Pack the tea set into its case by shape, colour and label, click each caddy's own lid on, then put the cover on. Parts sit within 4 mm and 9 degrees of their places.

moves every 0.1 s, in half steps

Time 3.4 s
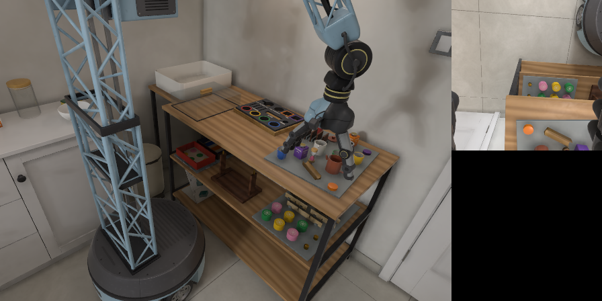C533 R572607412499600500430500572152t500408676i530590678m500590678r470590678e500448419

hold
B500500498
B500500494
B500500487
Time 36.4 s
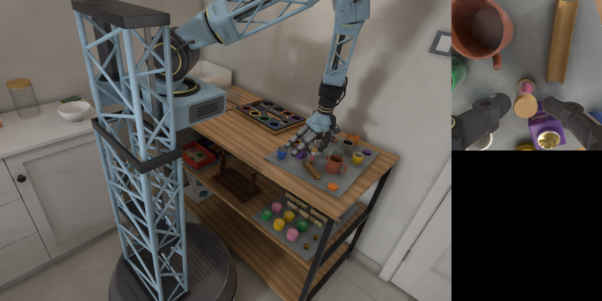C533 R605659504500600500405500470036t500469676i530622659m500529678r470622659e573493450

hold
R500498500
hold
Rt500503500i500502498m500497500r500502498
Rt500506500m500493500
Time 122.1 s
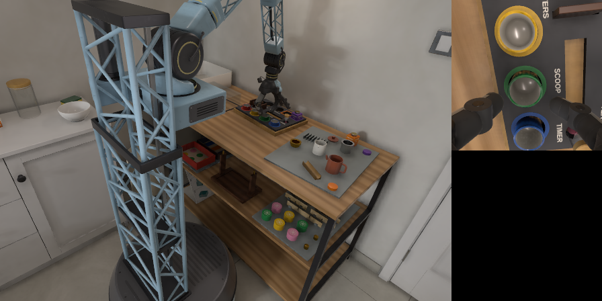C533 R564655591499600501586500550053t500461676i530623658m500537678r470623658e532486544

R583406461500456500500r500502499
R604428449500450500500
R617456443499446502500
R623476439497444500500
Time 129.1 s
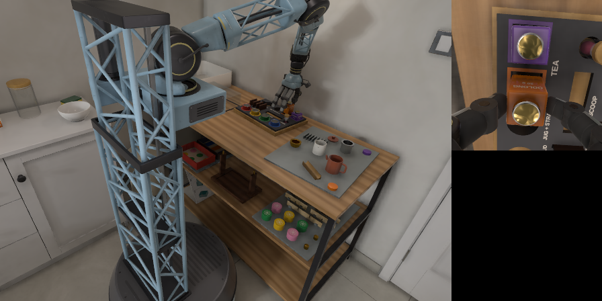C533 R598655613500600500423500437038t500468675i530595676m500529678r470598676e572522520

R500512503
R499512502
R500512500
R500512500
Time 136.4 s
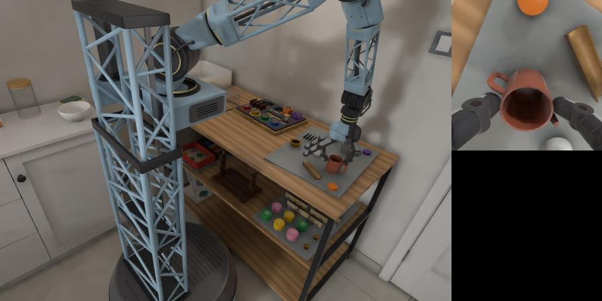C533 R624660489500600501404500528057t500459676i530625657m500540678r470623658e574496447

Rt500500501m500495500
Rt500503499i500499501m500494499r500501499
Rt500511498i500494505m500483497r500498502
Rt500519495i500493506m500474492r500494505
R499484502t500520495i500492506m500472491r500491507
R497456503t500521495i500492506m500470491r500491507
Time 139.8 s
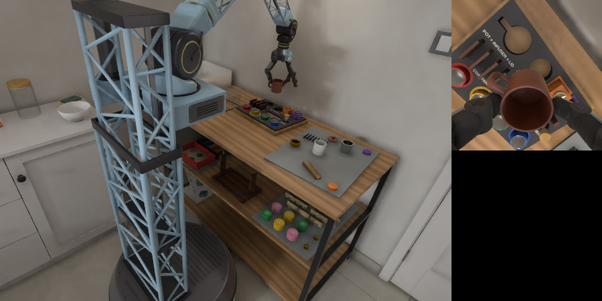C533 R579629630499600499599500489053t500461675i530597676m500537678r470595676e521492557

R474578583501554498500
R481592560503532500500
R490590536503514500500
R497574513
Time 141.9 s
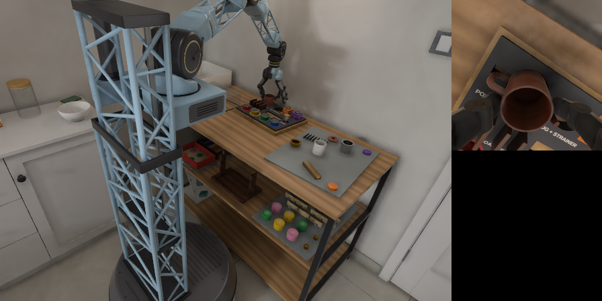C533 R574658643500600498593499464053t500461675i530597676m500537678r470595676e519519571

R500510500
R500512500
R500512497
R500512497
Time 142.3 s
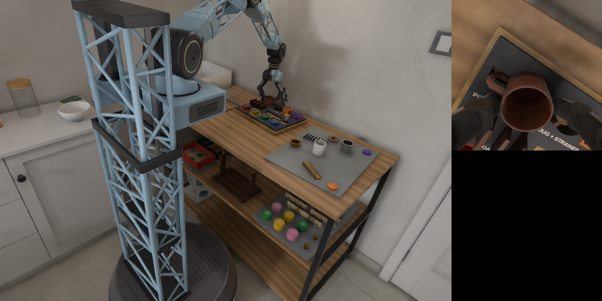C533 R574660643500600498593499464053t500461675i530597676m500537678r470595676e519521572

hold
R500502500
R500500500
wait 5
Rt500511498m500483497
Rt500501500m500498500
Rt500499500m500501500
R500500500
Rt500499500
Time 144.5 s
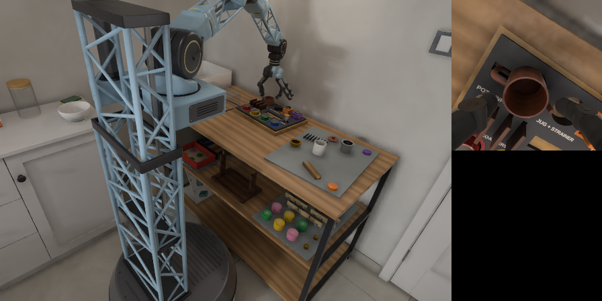C533 R575653642500600498593499464067t500454676i530623658m500544678r470623659e519516570

R543428434r500502498
R561456410500502500500
R571488392r500501499
R575500388i500501500
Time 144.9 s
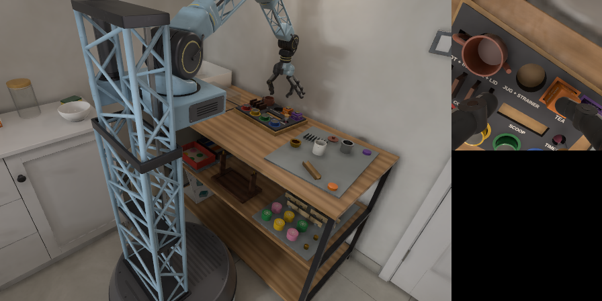C533 R587645624500600498593499463067t500454676i530624657m500544678r470624657e524504562

R575500388
R573498386
R572500388500502500500
R575500388
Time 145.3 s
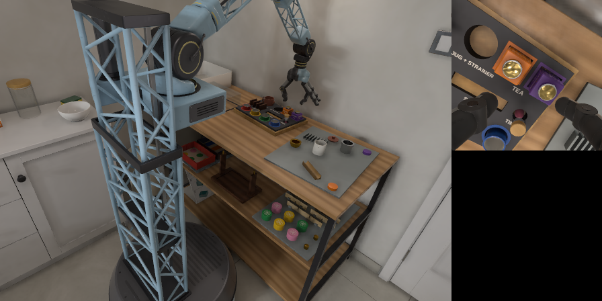C533 R602645602500600499593500463067t500454676i530625657m500544678r470624657e535498551

R573500386
R575500388500500500500
R574498389
R573500386
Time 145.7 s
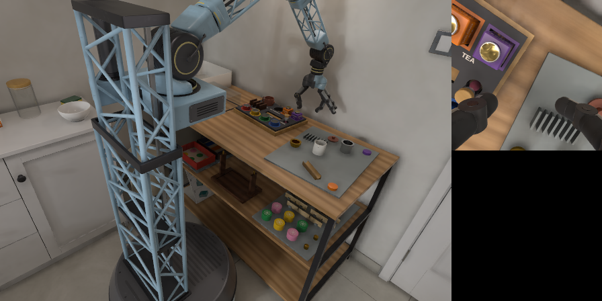C533 R617645580500600499593500463067t500454676i530625657m500544678r470624657e545496540

R573500386500502500500
R573500386
R573500386
R572500388
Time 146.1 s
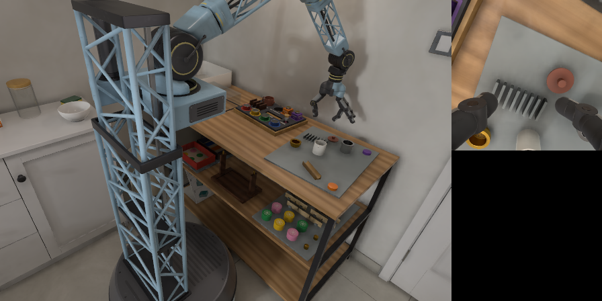C533 R632645557499600499593500462067t500454676i530625657m500544678r470624657e555495527

R572502388501500498500
R572504388
R570512394
R561528407500502500500
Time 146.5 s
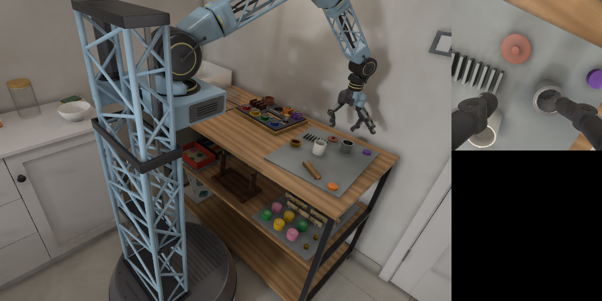C533 R647647536500600500593500462067t500454676i530625657m500544678r470624657e565498514

R546542431
R527548460
R511536483
R501520496
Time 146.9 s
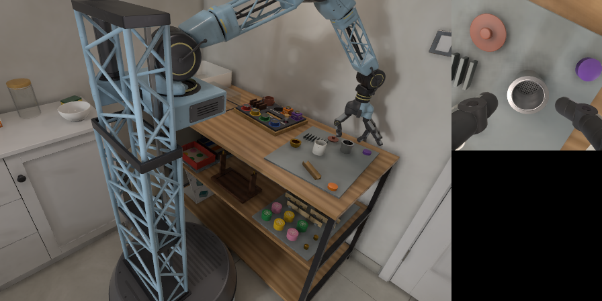C533 R652655529499600500592501462067t500454676i530625657m500544678r470624657e571506509

hold
hold
hold
R500516497
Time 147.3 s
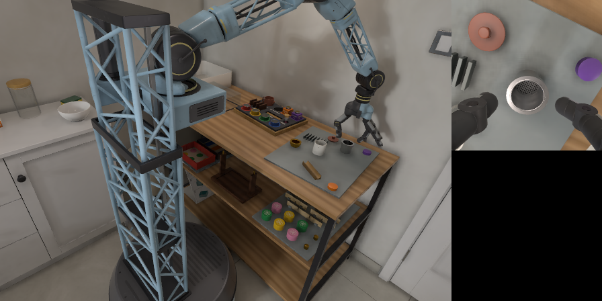C533 R652655529500600500592500461067t500454676i530625657m500544678r470624657e571506509

R501530496
R500540497
R500532500
R498518499
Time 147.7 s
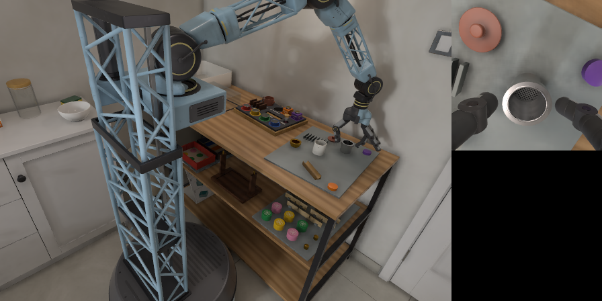C533 R652662528499600500592501461067t500454676i530625657m500544678r470624657e573511510

R501506498
hold
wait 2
Rt500503500m500497500
Rt500507500m500493500
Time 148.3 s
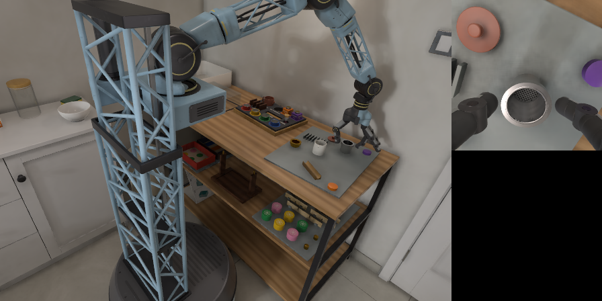C533 R652663528500600500592500461066t500454676i530625657m500544678r470624657e573511510

Rt500510500m500490500
Rt500502500m500497500
Rt500505499i500497503m500492499r500496504
Rt500508498i500493506m500487497r500493506
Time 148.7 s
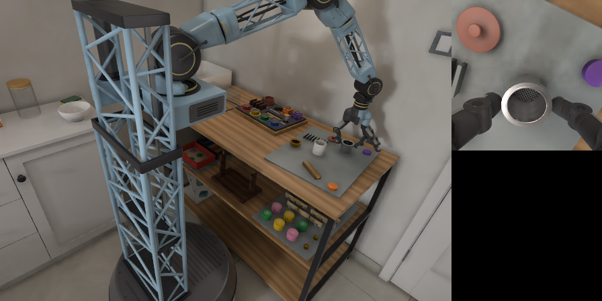C533 R652663528500600500592500461055t500460676i530624657m500538678r470624658e573511510

R499486502t500510498i500492507m500486497r500493506
R496458505t500511498i500492506m500485497r500492506
R490424515i500492506r500492506
R478400531i500492506r500492506
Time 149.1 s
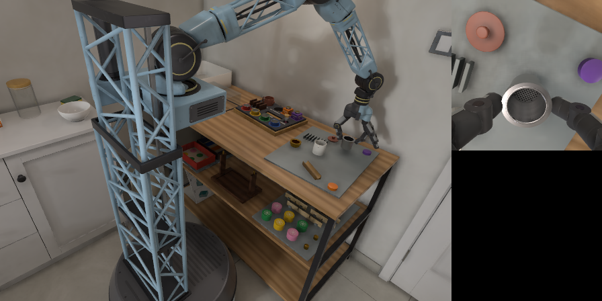C533 R651655529500600500592500461052t500461675i530614666m500536678r470614666e571505510

R463398558i500492505r500492505
R448412582i500493504r500492505
R435436597
R429458608i500494503r500494504
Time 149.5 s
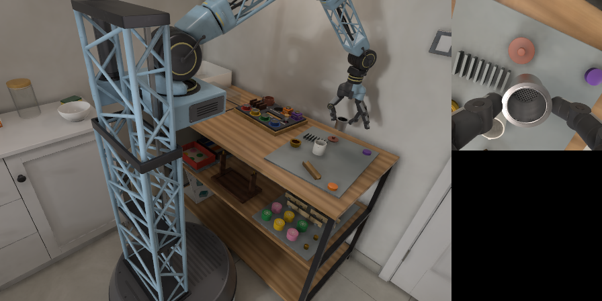C533 R642638543500600500592500461052t500461675i530605671m500537678r470605672e560492516

R425476612i500493504
R425490615
R425496615i500495502r500500499
R425500615
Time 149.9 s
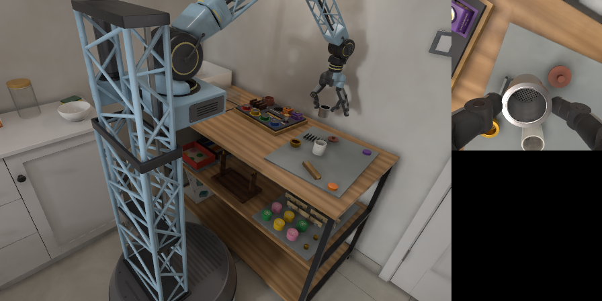C533 R627635565500600500592500461052t500461675i530598675m500537678r470601674e549488529

R425500615i500498501r500500499
R425500615i500498501r500496502e457504553
R424500614r500494503
R424500614
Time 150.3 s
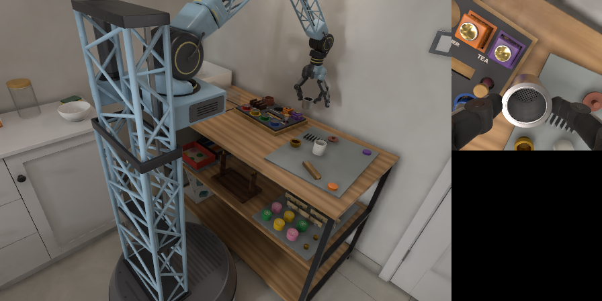C533 R611635588500600500592500461052t500461675i530596676m500537678r470598675e540489540

R424500614
R425500615
R425500615
R425498615
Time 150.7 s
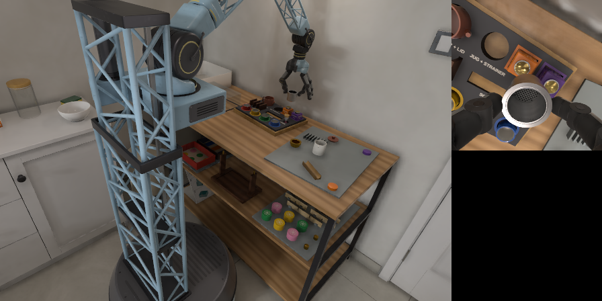C533 R596635610500600499592500461052t500461675i530595676m500537678r470595676e530492551

R424500614
R425502612
R430514606
R438530594
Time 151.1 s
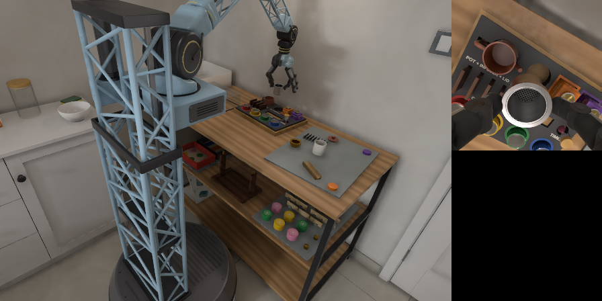C533 R581635633500600499592499461052t500461675i530595676m500537678r470595676e520499562

R454544569
R473548540
R490536515503500500500
R497518503
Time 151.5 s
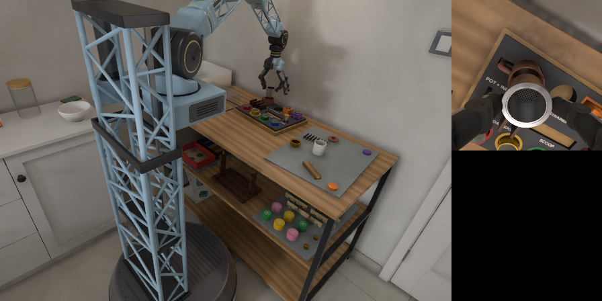C533 R574644643500600499592499461052t500461675i530595676m500537678r470595676e517508568

hold
hold
hold
R500500500
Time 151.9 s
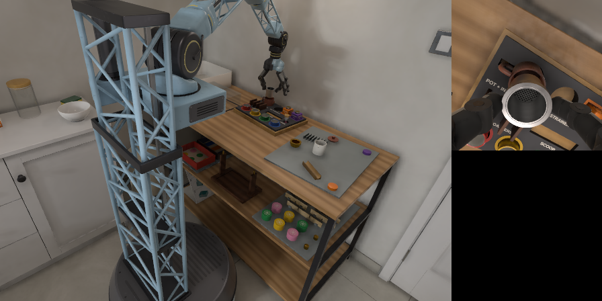C533 R574645643500600500592500461052t500461675i530595676m500537678r470595676e517508568

R500504500499500502500
R500510500497500500500
R502514501497500500500
R500512500
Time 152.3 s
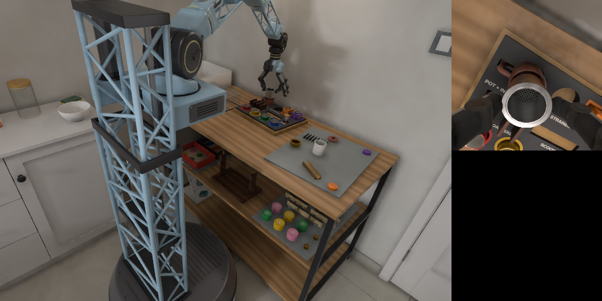C533 R574647643500600499592499461052t500461675i530595676m500537678r470595676e517510569

R501512498
R501512498
R500512500
R500510500
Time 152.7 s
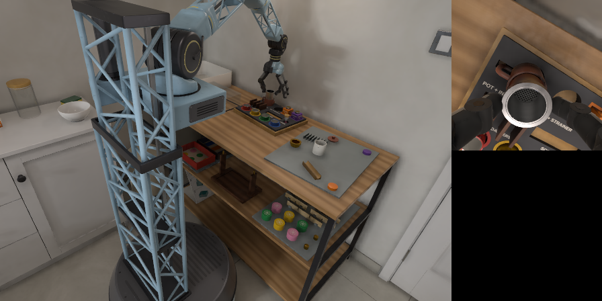C533 R574649643500600499592499461052t500461675i530595676m500537678r470595676e518512569

R498512499
R500512500
R500512500
R500512500
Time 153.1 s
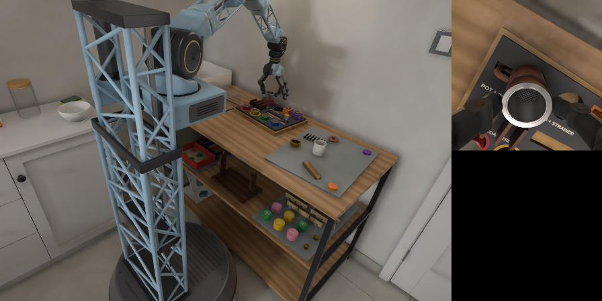C533 R574651643500600499592499461052t500461675i530595676m500537678r470595676e518513570

R498512499
R498512499
R500512500
R501512498
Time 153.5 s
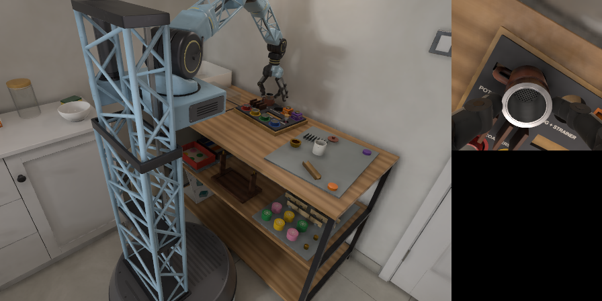C533 R574654643500600499592499461052t500461675i530595676m500537678r470595676e519515570

R501512498
R500510500
R500510500
R500512500
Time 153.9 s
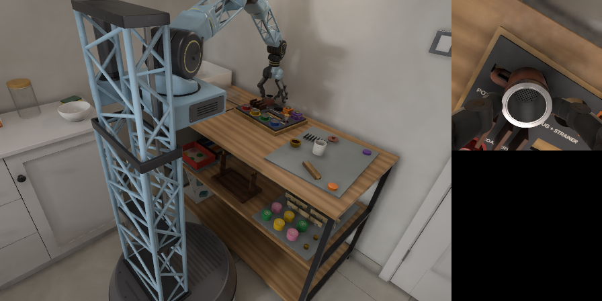C533 R574656643500600499592499461052t500461675i530595676m500537678r470595676e519517570

R500512500
hold
R500500500
hold
hold
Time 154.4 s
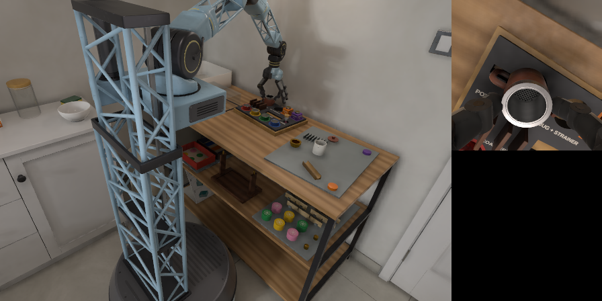C533 R574657643500600499592499461052t500461675i530595676m500536678r470595676e519517571

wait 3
Rt500507499m500488498
Rt500502500m500496500
Rt500499500m500501500
R498500499
Rt500499500
Rt500499500m500501500
R500500500t500497500m500503500
Rt500495500m500504500
Rt500496500i500502499m500504500r500502499
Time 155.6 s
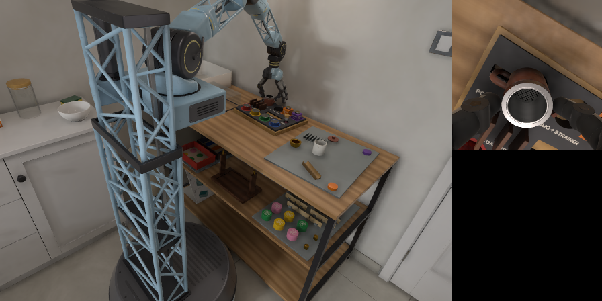C533 R574657643500600499592499461061t500457676i530595676m500541678r470595676e519517571

Ri500515492m500502500r500515492
R500496500i500517491r500519489
R500480500i500519487r500518489
R500464500i500514490r500514489
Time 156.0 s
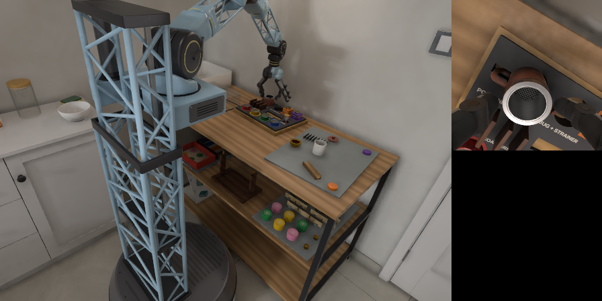C533 R574655643500600499592499461064t500455676i530614665m500543678r470615665e519516570

R500456500i500512491r500511491
R500460500i500508494
R500476500
hold
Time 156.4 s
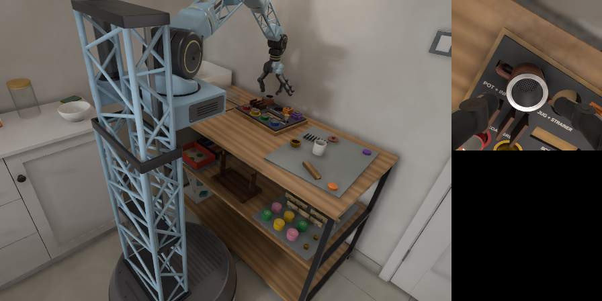C533 R574648643500600499592499461064t500455676i530624658m500543678r470624658e518511569

Ri500501499r500501499
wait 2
Rt500497501i500499501m500503501r500499501
Rt500485504i500491507m500514503r500491507
Rt500469504i500479515m500531503r500479515
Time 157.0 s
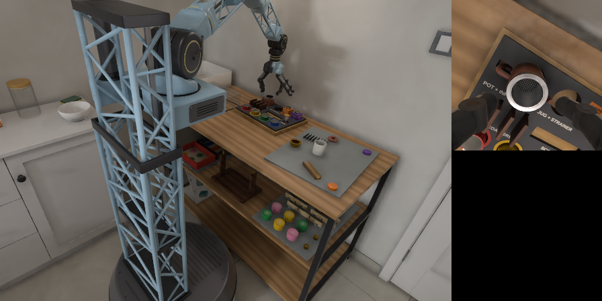C533 R574649643500600499592499461072t500451677i530622659m500547679r470622659e518512569

Rt500459500i500474517m500535501r500471518
Rt500469498i500475514m500532497r500475514
Rm500519496
Rt500490497i500492503m500510497
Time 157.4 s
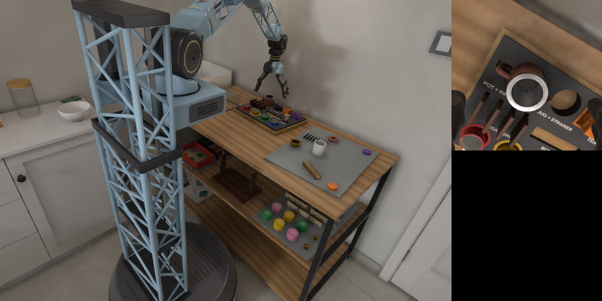C533 R574649643500600499592499461150t500413678i530593677m500587679r470593677e518512569

Rm500504499
hold
R502488491t500501499i500497500m500496500r500496500
R507468480t500506500i500493500m500492500r500493500
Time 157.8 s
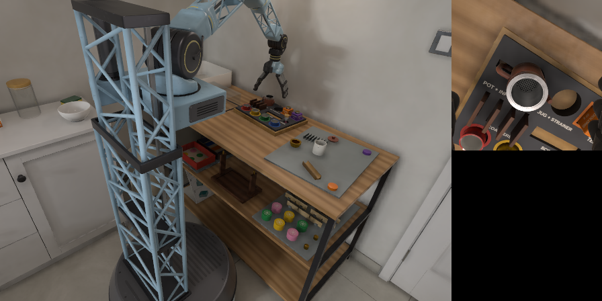C533 R574648642500600499592499461152t500409676i530589678m500589678r470589678e518511569

R517460452t500509500i500491500m500490500r500491500
R530470415t500510500i500490500m500490500r500490500
R540488389t500509500i500490500m500490500r500490500
R543496379t500508500i500490500m500489500r500490500
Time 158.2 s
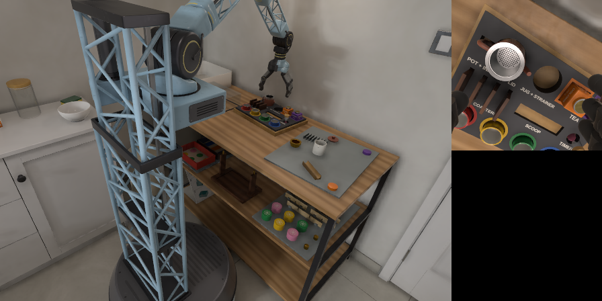C533 R580642628500600499592499461132t500420677i530577679m500576679r470576679e521500562

R540498379t500507499i500490499m500489499r500490499
R540500379t500506499i500489499m500489499r500489499
R543500379t500507499i500489500m500490500r500489500
R543500379t500508499i500489500m500490500r500489500
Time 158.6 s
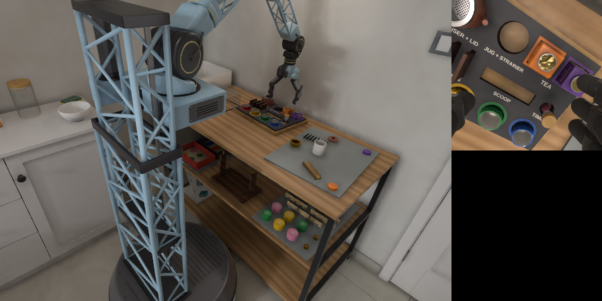C533 R588642604500600499592500462111t500428676i530563678m500562678r470563678e528490551

R541498378500502500500t500509499i500489500m500489500r500489500
R540498379t500509500i500489500m500488500r500489500
R543500379t500509500i500489500m500488500r500489500
R542500380t500510500i500489500m500495500r500489500
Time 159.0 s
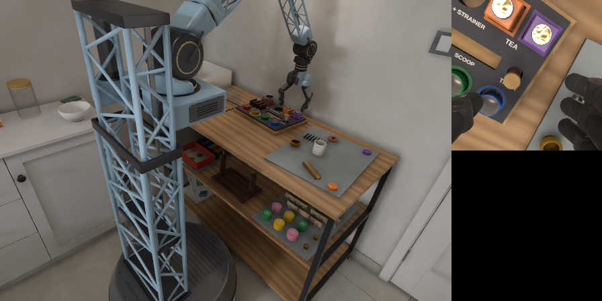C533 R597642580500600500592500461087t500438676i530550678m500549678r470550678e536484539

R543500379t500510500i500495500m500495500r500495500
R540498379t500510500i500495500m500496500r500496500
R540500379t500510500
R540500379t500501500i500499500m500499500r500499500
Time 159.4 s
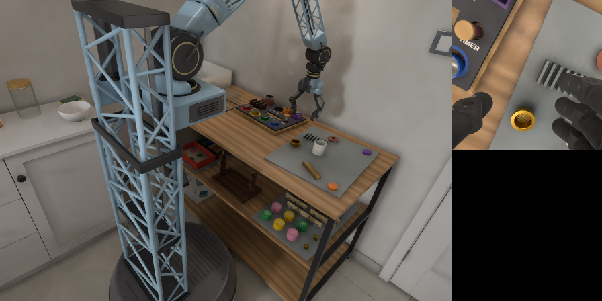C533 R605642556500600500592500461071t500449676i530543678m500543678r470543678e544480527

R542502380t500503500i500497500m500497500r500496500
R543504379t500502500i500499500m500499500r500499500
R539518386t500505500
R535536398t500501500
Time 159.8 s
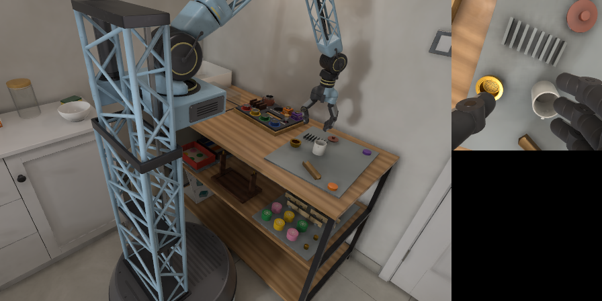C533 R614643533500600500592500461067t500452676i530541678m500542678r470542678e552479513

R524550423500502500500t500504500i500498500m500498500r500498500
R514552456t500501500i500501500m500500501r500501500
R506538484t500502500i500499500m500499500r500499500
R501520498t500502500i500501500m500501500r500501500
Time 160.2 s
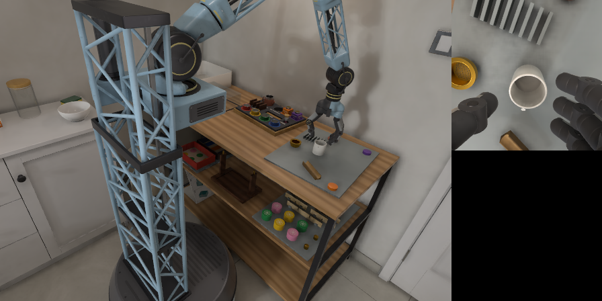C533 R617653522499600500592501460064t500454676i530541678m500542678r470542678e560485508

hold
hold
hold
R500518500
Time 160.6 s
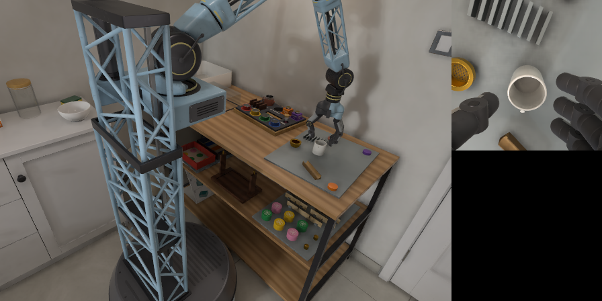C533 R617654522500600500592500460064t500455676i530542678m500542678r470542678e560485508

R500538500
R500548500
R502540501
R500522500
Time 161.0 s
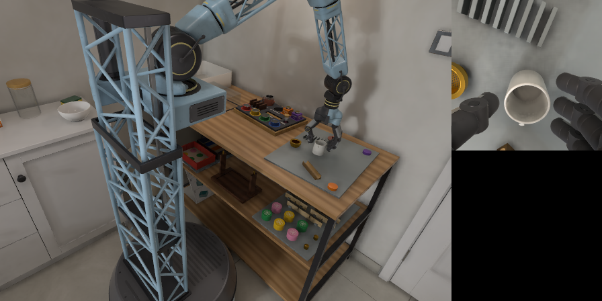C533 R618661522499600500592501460064t500455676i530542678m500542678r470542678e563491509

hold
R500500500
hold
hold
Rt500503500i500497500m500496500r500497500
